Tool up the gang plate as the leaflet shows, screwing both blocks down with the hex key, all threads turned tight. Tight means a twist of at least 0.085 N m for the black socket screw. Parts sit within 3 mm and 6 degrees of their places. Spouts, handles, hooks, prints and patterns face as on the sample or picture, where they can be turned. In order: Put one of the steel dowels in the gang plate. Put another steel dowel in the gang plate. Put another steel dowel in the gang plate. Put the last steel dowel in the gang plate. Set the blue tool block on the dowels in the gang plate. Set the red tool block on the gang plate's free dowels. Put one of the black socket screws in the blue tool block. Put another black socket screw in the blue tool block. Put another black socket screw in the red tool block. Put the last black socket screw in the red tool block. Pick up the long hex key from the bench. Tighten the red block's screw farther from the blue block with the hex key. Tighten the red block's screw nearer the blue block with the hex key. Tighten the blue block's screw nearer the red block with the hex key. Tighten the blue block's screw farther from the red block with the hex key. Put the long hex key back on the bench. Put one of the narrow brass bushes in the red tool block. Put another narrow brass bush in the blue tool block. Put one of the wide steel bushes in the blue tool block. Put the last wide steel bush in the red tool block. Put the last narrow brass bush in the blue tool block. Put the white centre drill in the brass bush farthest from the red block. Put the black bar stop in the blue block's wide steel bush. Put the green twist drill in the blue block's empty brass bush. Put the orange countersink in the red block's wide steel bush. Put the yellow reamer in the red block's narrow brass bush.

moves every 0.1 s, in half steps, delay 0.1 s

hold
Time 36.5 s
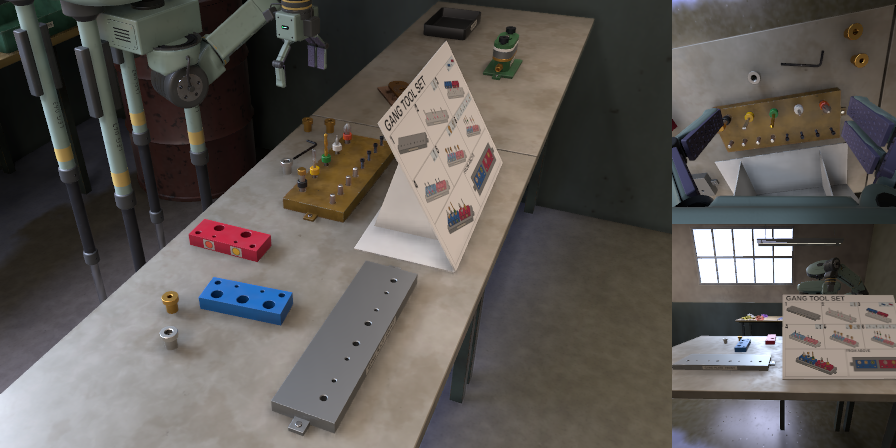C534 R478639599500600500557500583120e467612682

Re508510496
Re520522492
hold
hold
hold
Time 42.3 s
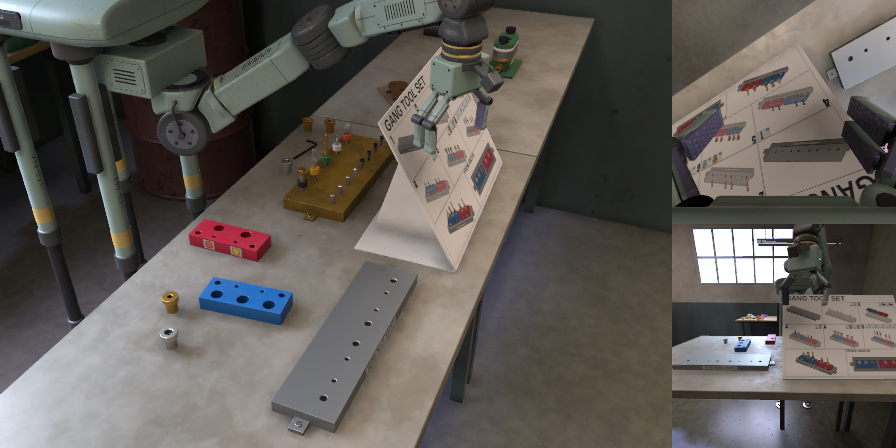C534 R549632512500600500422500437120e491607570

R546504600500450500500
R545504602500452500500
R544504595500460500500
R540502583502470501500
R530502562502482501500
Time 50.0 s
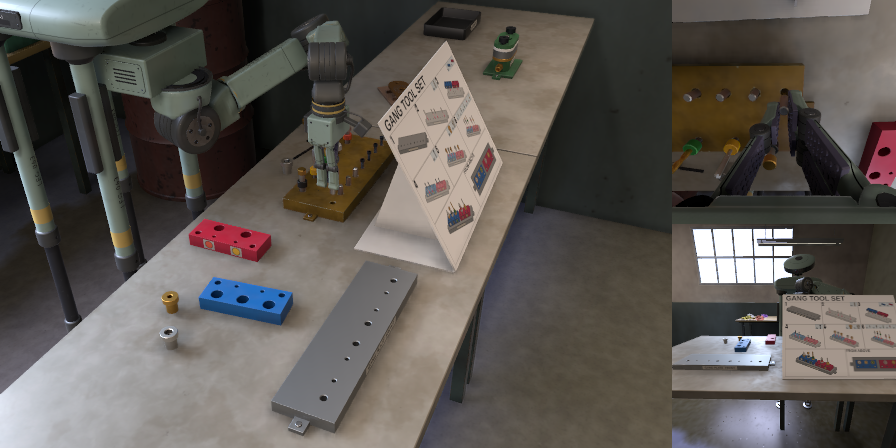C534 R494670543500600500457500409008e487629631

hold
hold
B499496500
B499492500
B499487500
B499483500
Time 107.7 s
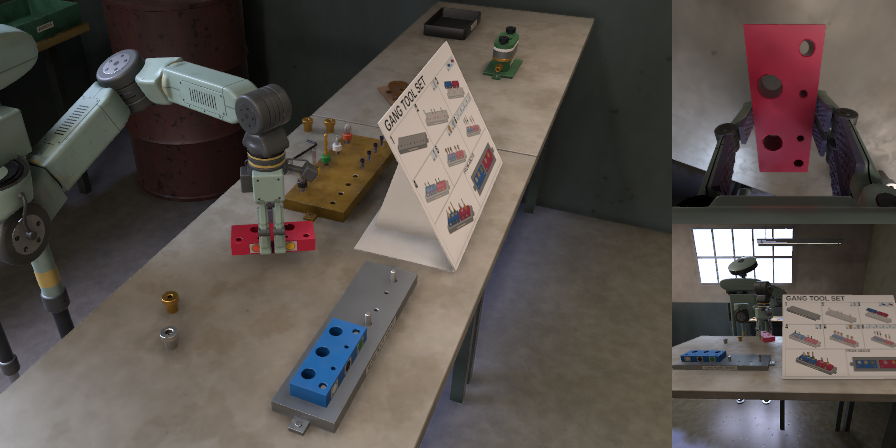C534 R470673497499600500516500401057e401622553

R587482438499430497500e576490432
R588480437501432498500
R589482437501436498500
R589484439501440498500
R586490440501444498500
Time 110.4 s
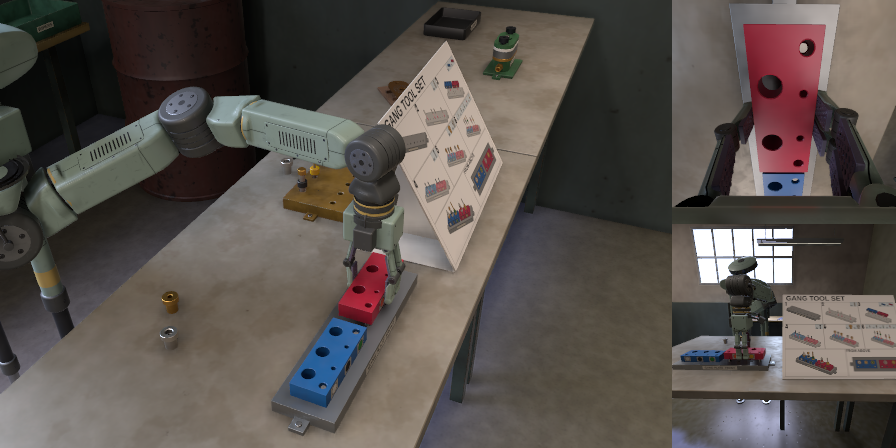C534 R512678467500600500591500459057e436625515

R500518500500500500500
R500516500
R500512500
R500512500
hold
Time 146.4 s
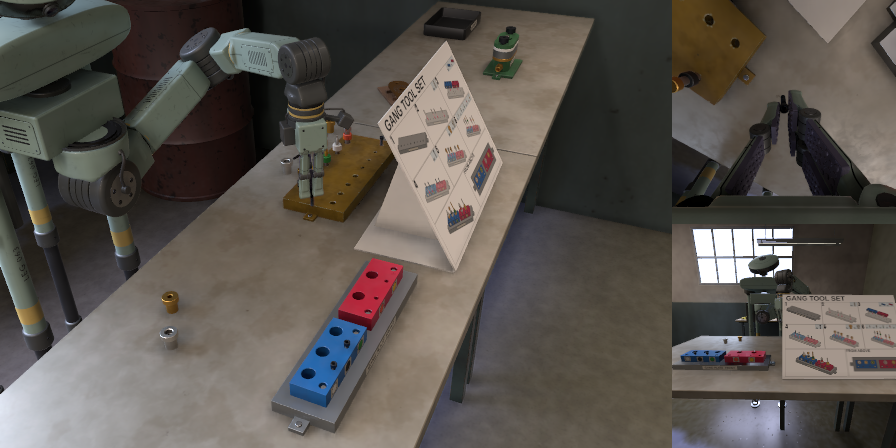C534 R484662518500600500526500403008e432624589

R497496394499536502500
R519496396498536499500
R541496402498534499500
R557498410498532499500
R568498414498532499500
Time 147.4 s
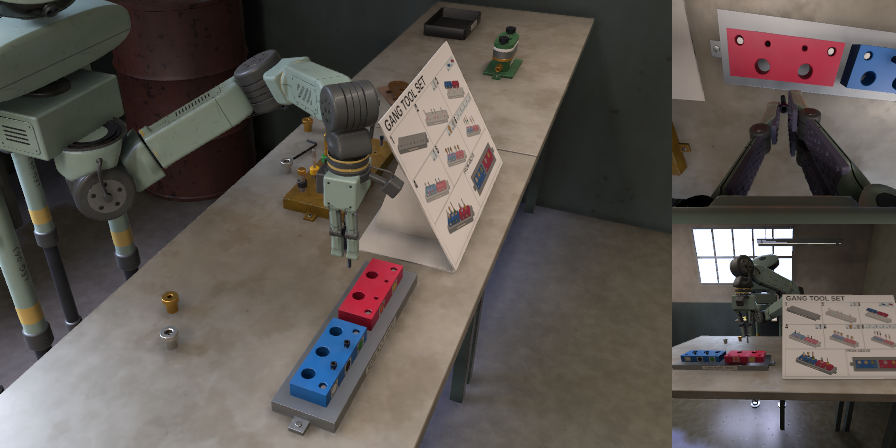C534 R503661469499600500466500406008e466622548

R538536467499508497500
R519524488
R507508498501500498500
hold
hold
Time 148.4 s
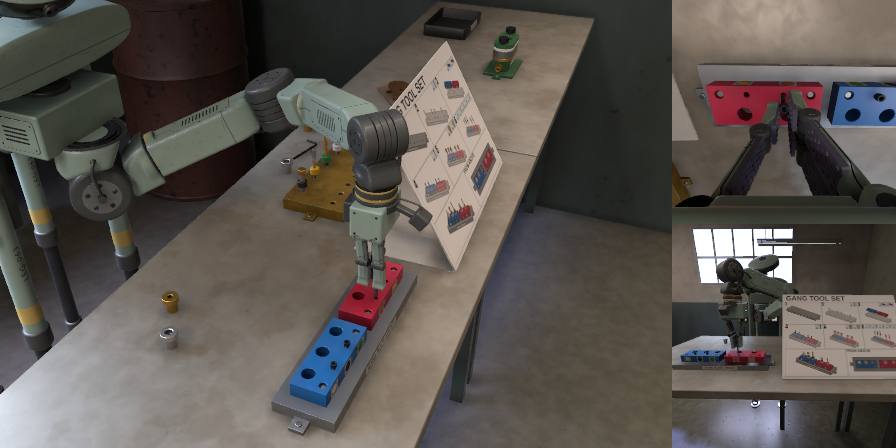C534 R512667460500600500459500409008e470626538

R500510500
hold
hold
hold
R501508503
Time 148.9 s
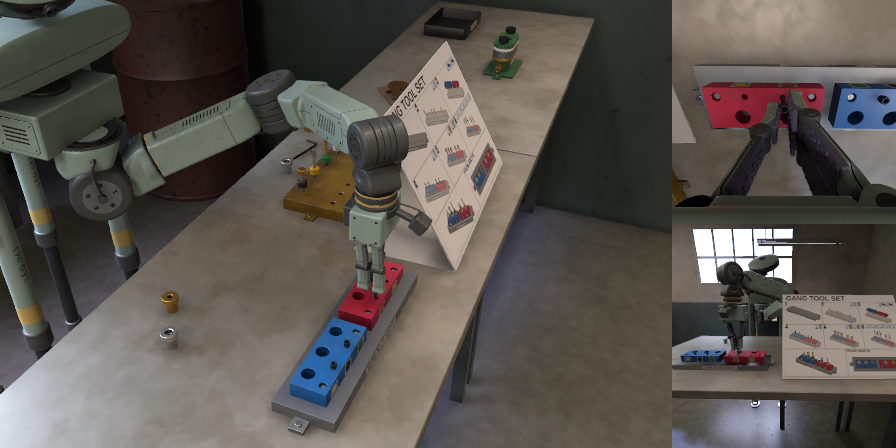C534 R512669460500600500459500409008e470627538

R501518503
R502524501
R500522500
R500520500
R500516500
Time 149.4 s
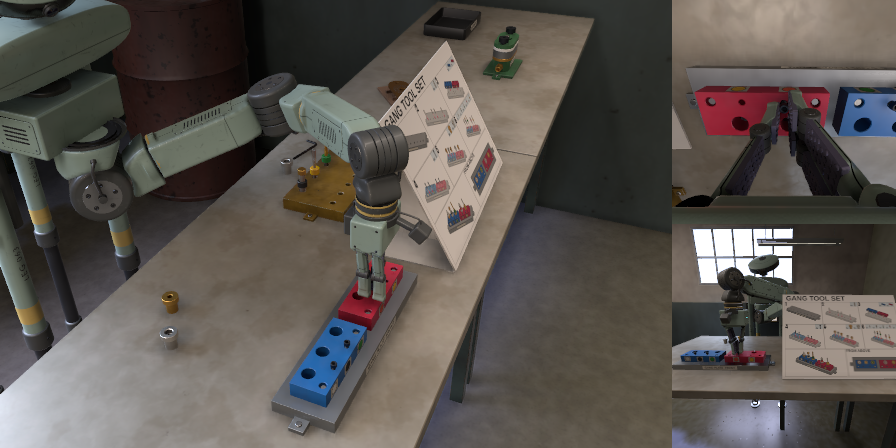C534 R512674461500600500459500409008e471629539

Re503512503
hold
hold
hold
hold
R500500500499500502511
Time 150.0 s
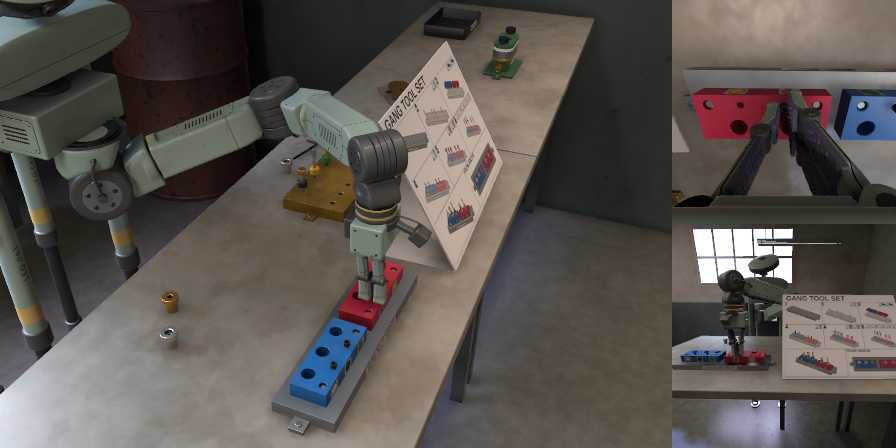C534 R512675461501600500459500409008e471630539

hold
hold
hold
hold
hold
R497482501
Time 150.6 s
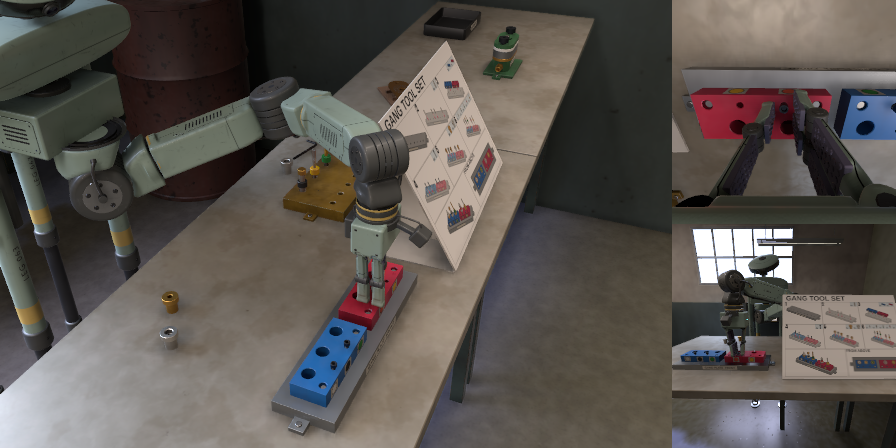C534 R512675460500600500459500409019e471630539

R493466508500500500504
R472458528500494500500
R450464550500488500500
R435474566500480500500
R426482573500476500500
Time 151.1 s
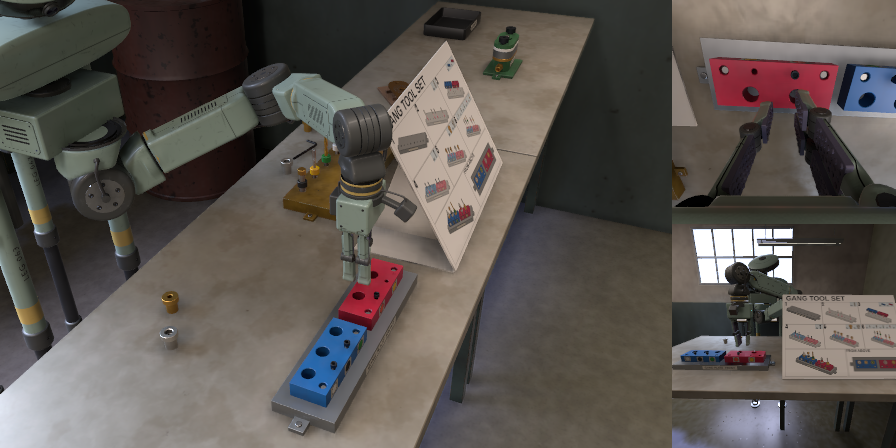C534 R503666470500600500467500406023e466625550

R425488577502474501500
R423490580501472503500
R430494585499472502500
R441496591499470502500
R454496600501466503500
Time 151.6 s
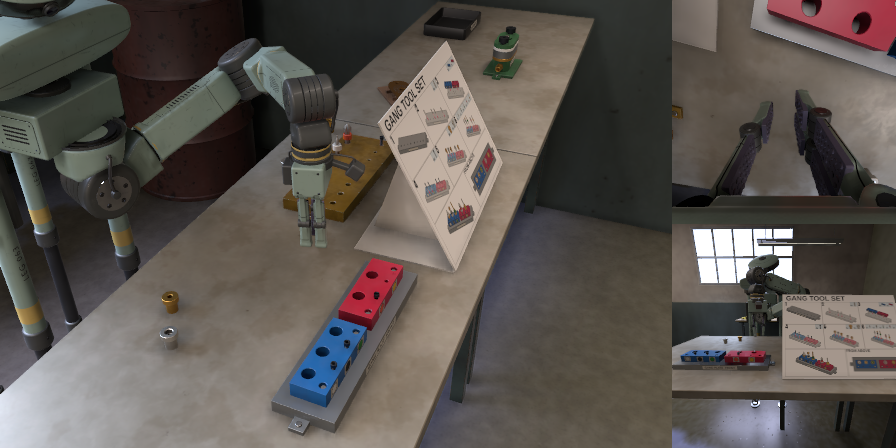C534 R486664489501600499488500401023e454622569

R469496606501466503500
R488498607501466503500e430516568
R506500609501464503500
R524502607501464503500
R536504605502464501500
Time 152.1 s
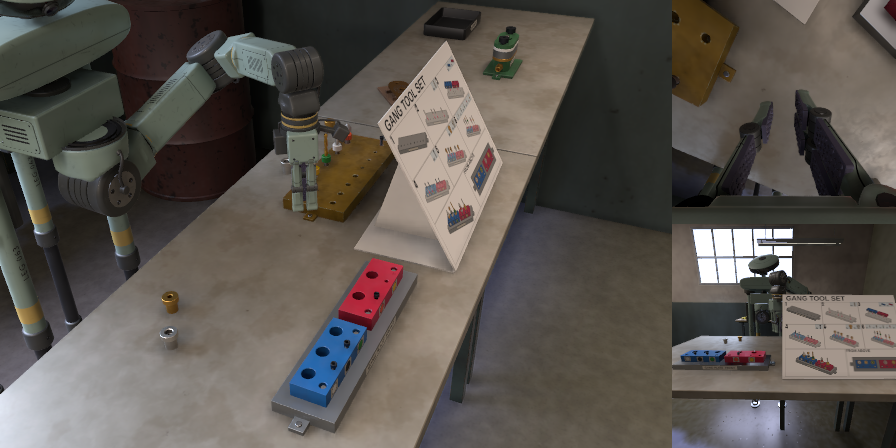C534 R484664519500600500523500403023e432625590

R543504601500464500500
R546502600500464500500
R547502598502464501500
R547502598503464499500
R547504598503466499500
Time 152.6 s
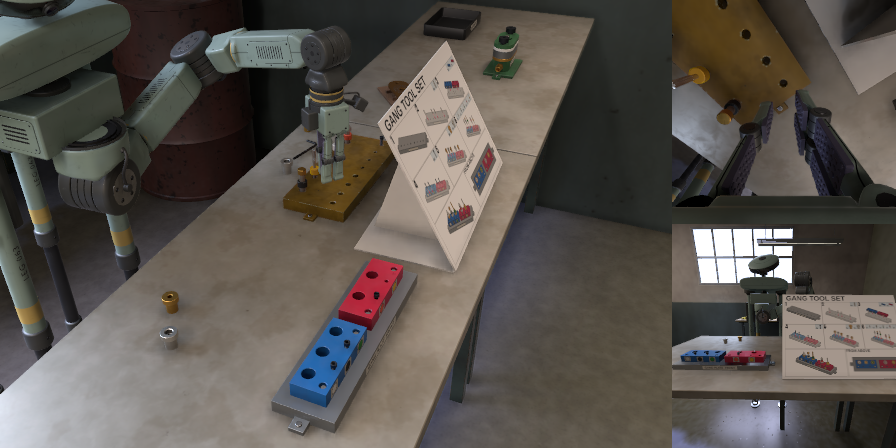C534 R495664546499600500553500415023e424627595

R549504599501466498500
R547502597501468498500
R549502599503468499500
R547502597503468499500
R547504597500470500500
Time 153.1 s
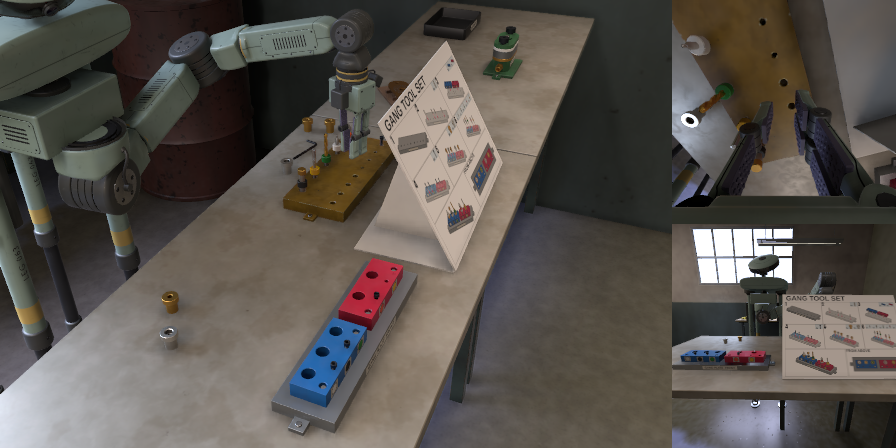C534 R507665570500600500574500433023e423628596

R549504599501472498500
R549506597503474499500
R548510595503476499500
R545516591503478499500
R538526576503484499500
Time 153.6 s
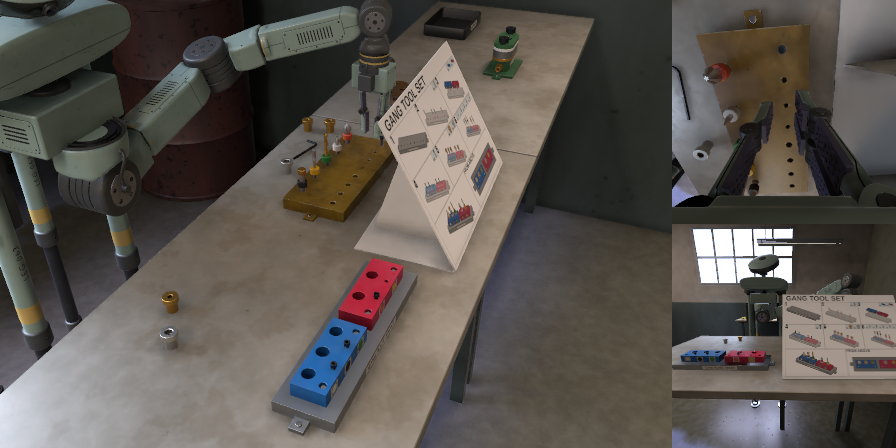C534 R519667596499600499589500454023e431629592

R526530550503492499500
R516522525
hold
hold
hold
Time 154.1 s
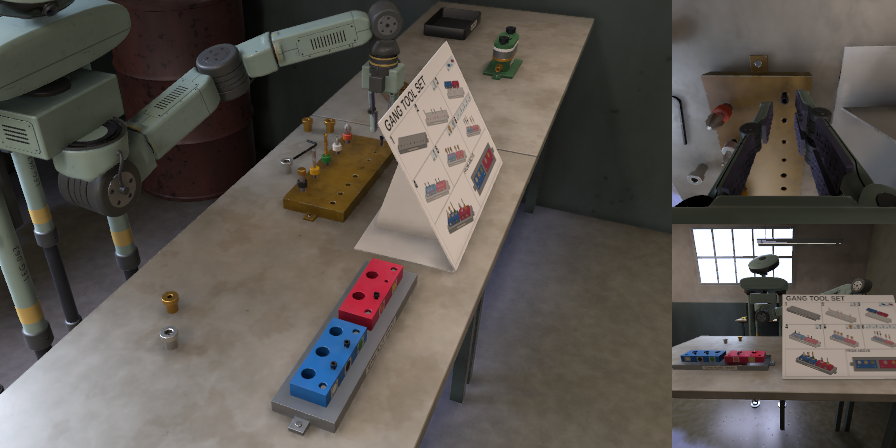C534 R524672605500600500591500459023e438632589

hold
hold
R500512500
R500526500
R500530500
R500522500
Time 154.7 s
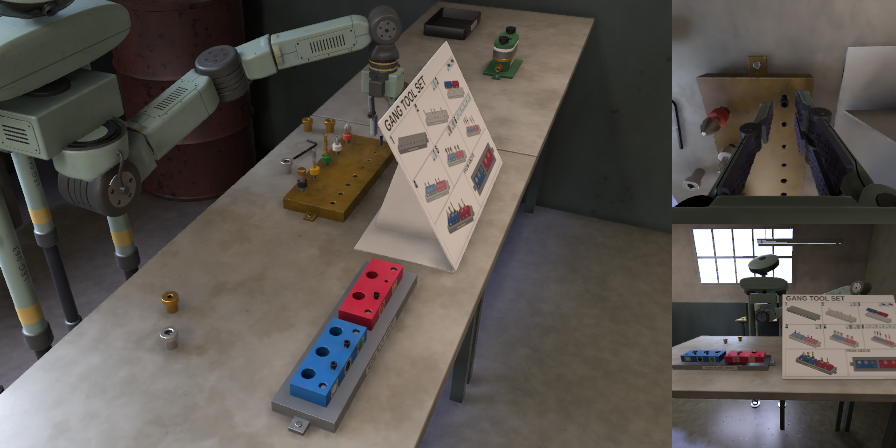C534 R524676605500600500591500458023e437634590

R500512500
hold
hold
R500500500500498500476
hold
R500500500500500500500
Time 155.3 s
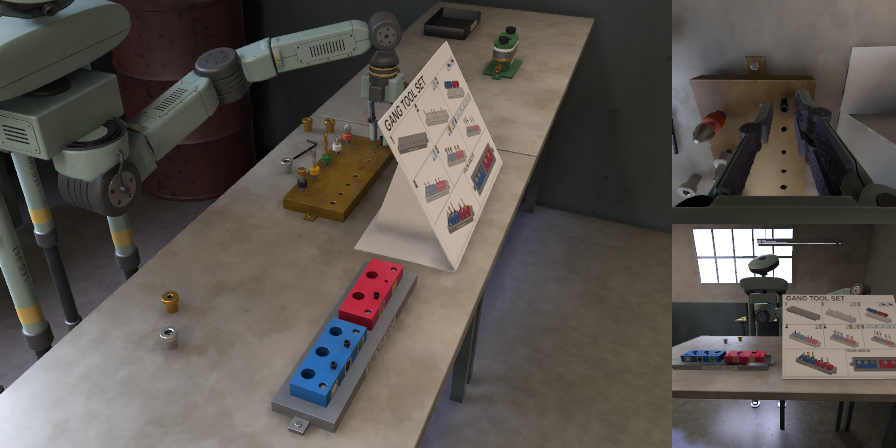C534 R524677605500600500591500459022e437635591

hold
hold
hold
hold
hold
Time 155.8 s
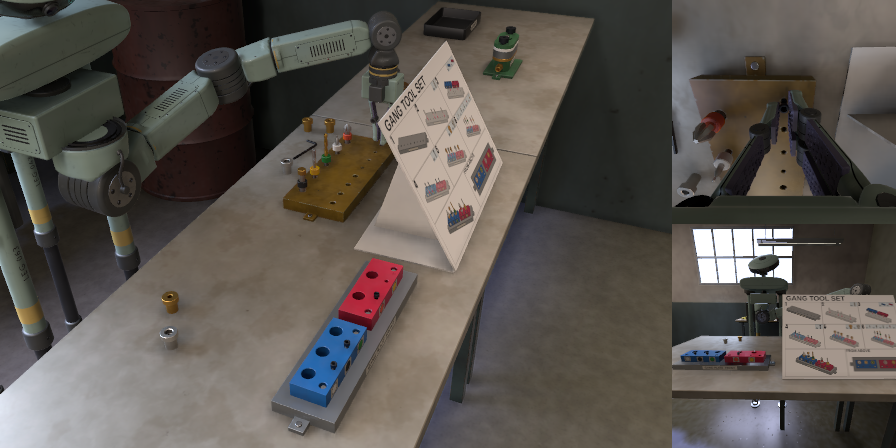C534 R524677605500600500591500459008e437635591

hold
hold
R500484500
R500468500
R500458494
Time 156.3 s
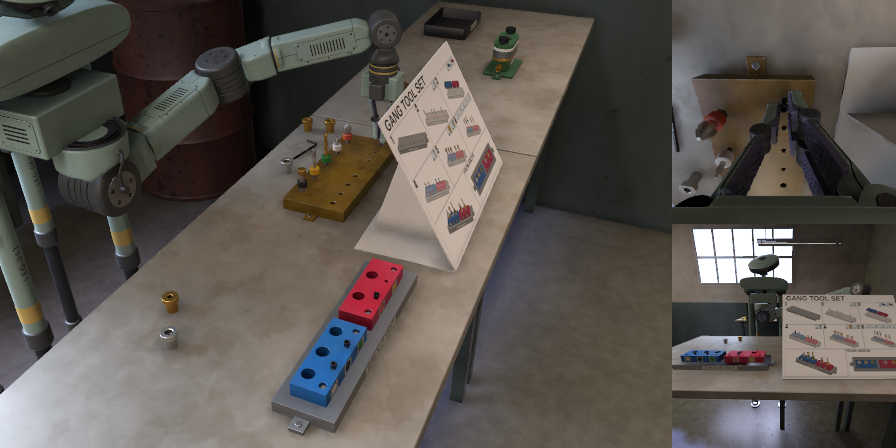C534 R524674605500600500591500459008e437633590

R495458483
R490456458
R483458432
R480460411e478484507
R477468406
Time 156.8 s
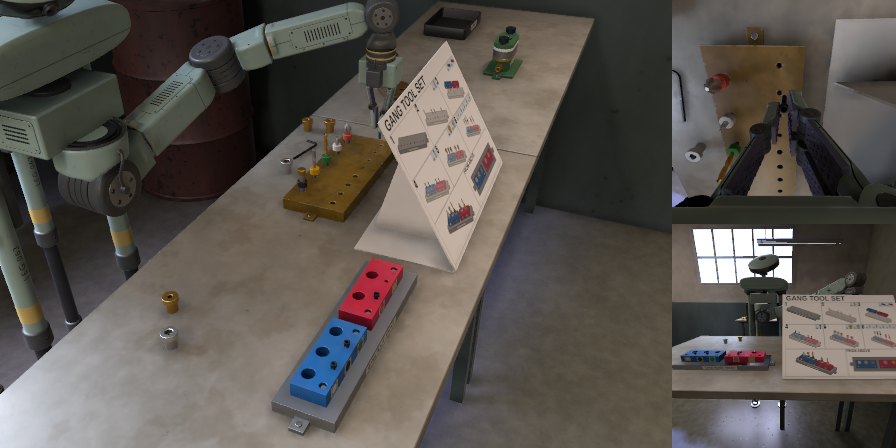C534 R521664594500600501591500459008e435628589

R476472404
R475474401
R476474399
R477476402
R477476402
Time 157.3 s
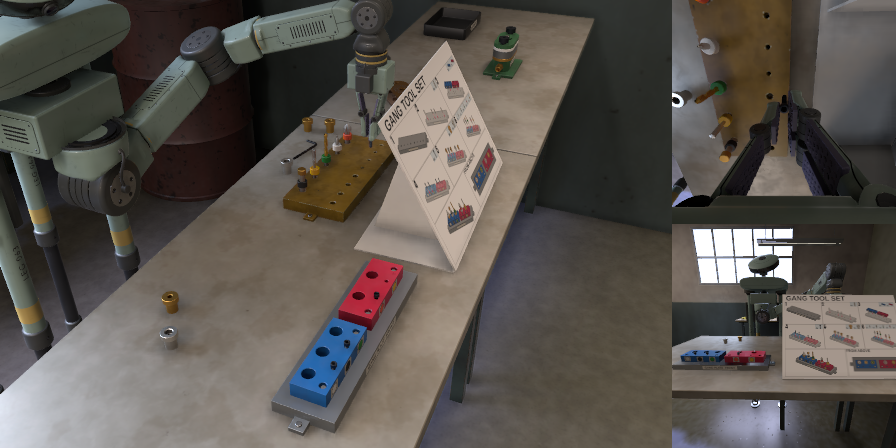C534 R515657569500600501591500459008e431623590

R476476404
R481482420e515498488
R485484437e516504491
R494492466
hold
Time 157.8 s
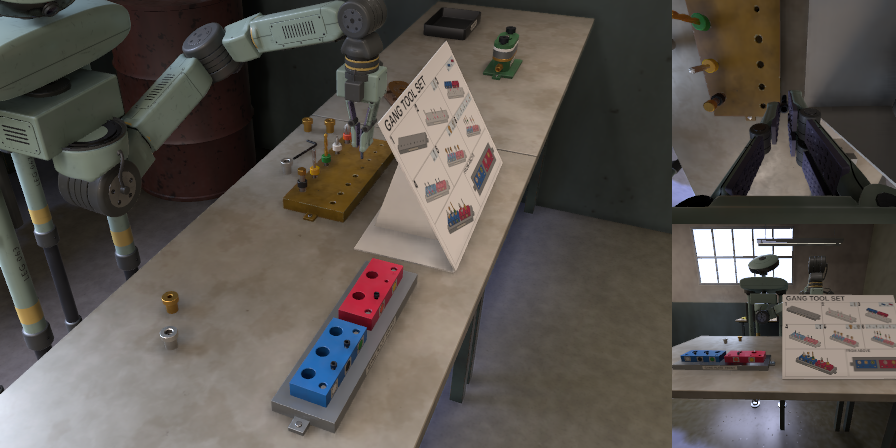C534 R510651548500600501591500459008e434620587

hold
hold
Re503510503
Re511526504
Re519538505
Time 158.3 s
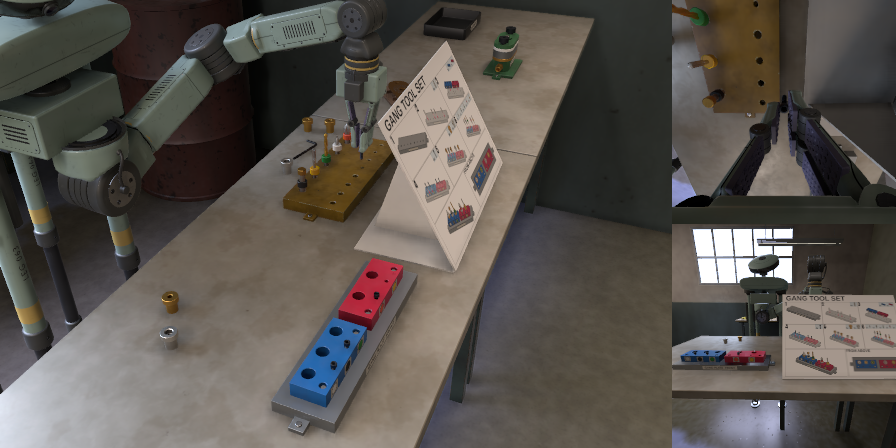C534 R510651547500600500591500459008e434621587

Re518534503
hold
hold
hold
hold
B499499500
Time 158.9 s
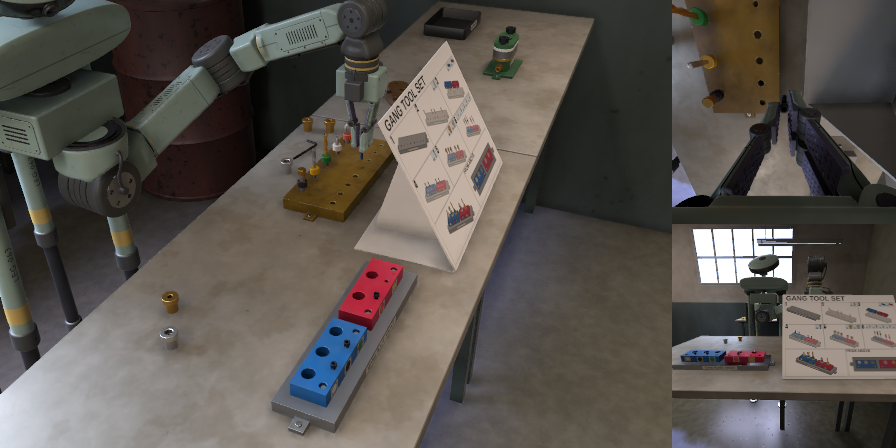C534 R510651547500600500591500459008e438627587

B491494500
B478487500
B469482501
B468482501
B479488500
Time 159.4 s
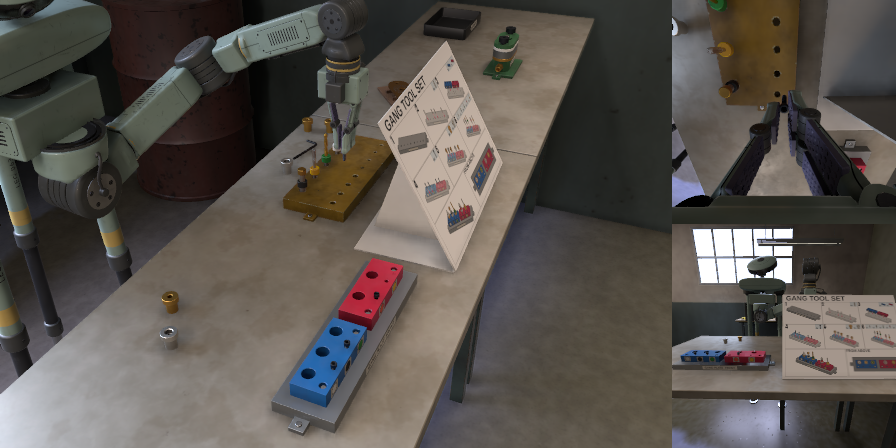C534 R498651546500600500591500459008e429627586

hold
hold
hold
hold
hold
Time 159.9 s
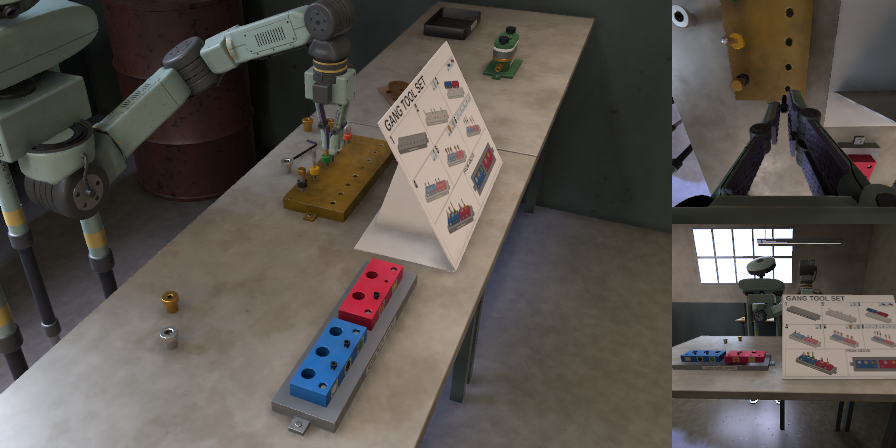C534 R495651546500600500591500459008e423627586

hold
hold
R490502475500506500500e491478497
R481504448500514500500e492472493
R470504425500524500500
R467506411500536500500
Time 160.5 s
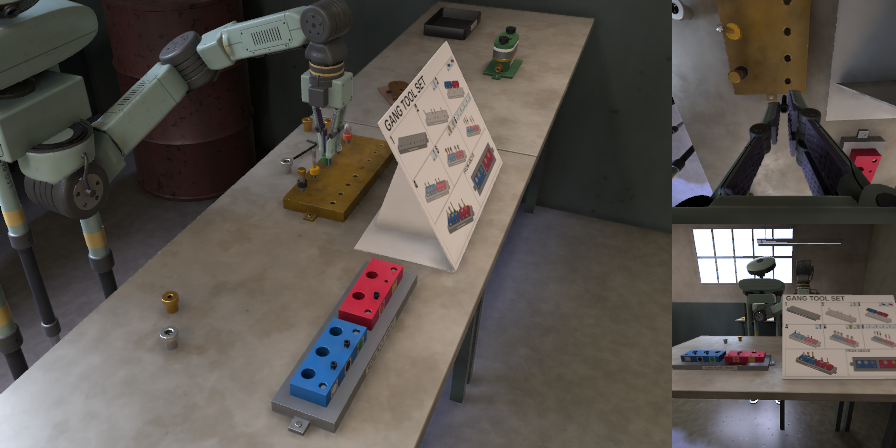C534 R493652541500600501589500455008e422624585

R465506404500544500500
R463506399497550501500
R464506401497552501500
R470506402499554502500
R480508399499558502500
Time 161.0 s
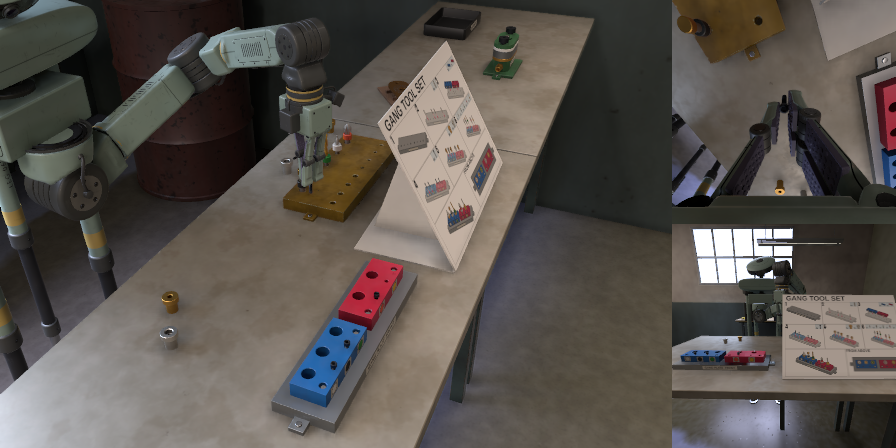C534 R483653516500600500565500424008e428623580

R495510400498558499500
R517512404498558499500
R538510410500556500500e552492428
R560512420500556500500e548490422
R578512435498556499500
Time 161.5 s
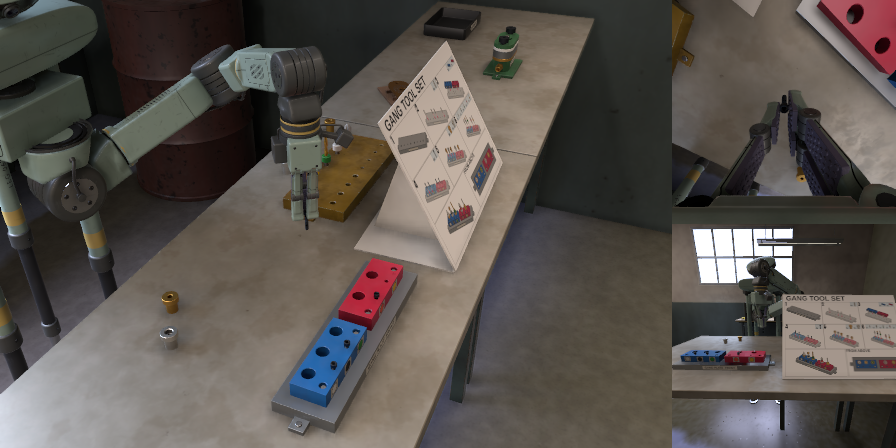C534 R484656490499600501517501401008e442624564

R589512450498552499500
R594514458499548497500
R593520462500542496500
R589526467500538496500
R569536474499526497500
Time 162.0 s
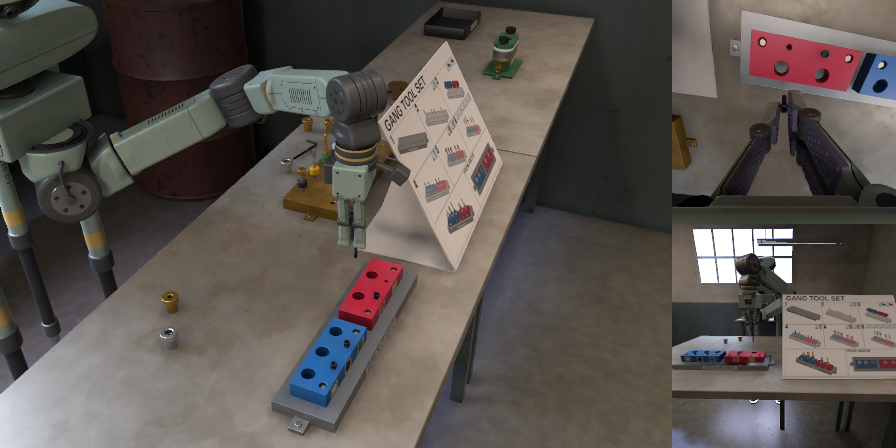C534 R507660475499600500471500404008e454627543

R543538486499512497500
R520526497501504498500
hold
hold
hold
